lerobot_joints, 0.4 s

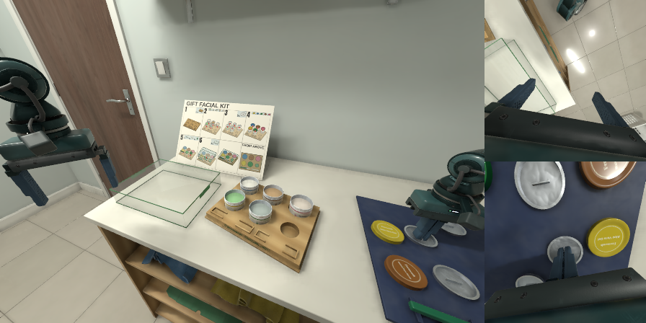R joints 84 81 -82 98 -91 92 -145, 414 -462 22, 1 0 -100, 30 95 0, 1. L joints 143 65 -125 105 -67 99 -115, 399 350 174, 0 0 -100, -50 87 0, 110. Torso joints 249. Base. Camera 120 1 402, 87 1 -49, 1 -100 0
{"right_j1.pos": 83.5, "right_j2.pos": 80.8, "right_j3.pos": -81.5, "right_j4.pos": 98.2, "right_j5.pos": -91.1, "right_j6.pos": 91.7, "right_j7.pos": -145.4, "right_grip.pos": 1, "left_j1.pos": 142.6, "left_j2.pos": 65.3, "left_j3.pos": -125.2, "left_j4.pos": 105.2, "left_j5.pos": -67.3, "left_j6.pos": 98.6, "left_j7.pos": -115.1, "left_grip.pos": 100, "t1.pos": 248.5, "forward.pos": 0.0, "left.pos": 0.0, "turn_left.pos": 0.0}

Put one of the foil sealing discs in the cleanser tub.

{"right_j1.pos": 90.9, "right_j2.pos": 79.0, "right_j3.pos": -82.2, "right_j4.pos": 97.9, "right_j5.pos": -89.0, "right_j6.pos": 98.1, "right_j7.pos": -144.2, "right_grip.pos": 0, "left_j1.pos": 142.5, "left_j2.pos": 65.4, "left_j3.pos": -125.2, "left_j4.pos": 105.2, "left_j5.pos": -67.3, "left_j6.pos": 98.5, "left_j7.pos": -115.1, "left_grip.pos": 100, "t1.pos": 248.6, "forward.pos": -0.1, "left.pos": 0.1, "turn_left.pos": 0.0}
